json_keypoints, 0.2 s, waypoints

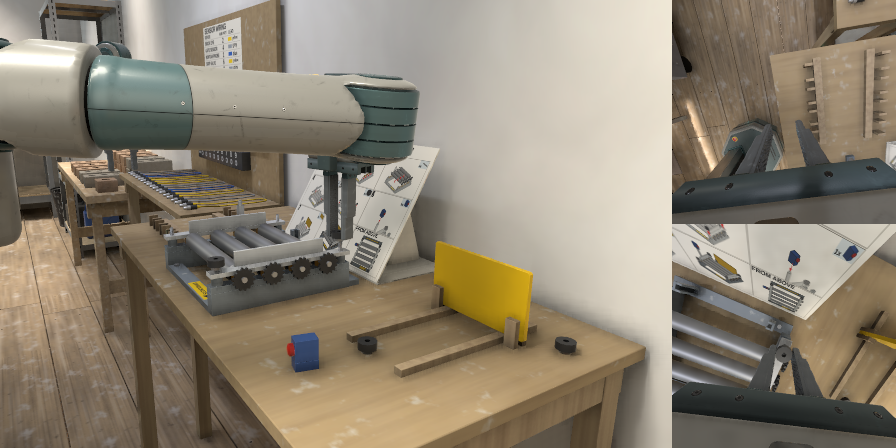R 643 -177 114, 0 0 -100, 8 -100 0, 28. L 464 434 193, 0 0 -100, 98 -18 0, 43. Base. Camera -27 -907 375, 65 72 -24, 74 -67 1
{"right": {"points": [642.7, -176.4, 233.9, 640.6, -153.2, 113.8, 644.5, -200.8, 114.0]}, "left": {"points": [463.6, 434.2, 313.5, 495.3, 428.2, 193.6, 432.8, 439.8, 193.4]}, "base": [0.0, 0.0, 0.000]}

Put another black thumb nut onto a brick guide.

{"right": {"points": [644.6, -176.0, 224.4, 643.0, -158.6, 104.3, 645.9, -194.3, 104.4]}, "left": {"points": [463.2, 433.8, 313.7, 494.9, 428.1, 193.8, 432.4, 439.6, 193.6]}, "base": [-0.1, -0.1, 0.000]}
